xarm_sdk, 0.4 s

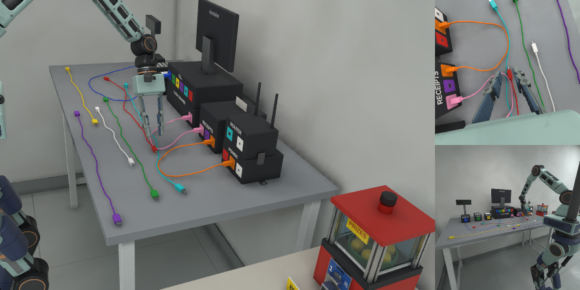R 540 -59 924, 1 -44 -90, -100 -1 0, 32. Base. Camera 156 -1297 1547, 40 79 -46, 91 -41 8
arm.set_servo_cartesian([539.5, -58.5, 923.9, -179.8, -26.1, -89.4])
arm.set_gripper_position(197)
base.move(0.0, 0.0, 0.0)

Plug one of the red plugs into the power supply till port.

arm.set_servo_cartesian([540.1, -55.7, 913.8, -179.6, -26.0, -89.4])
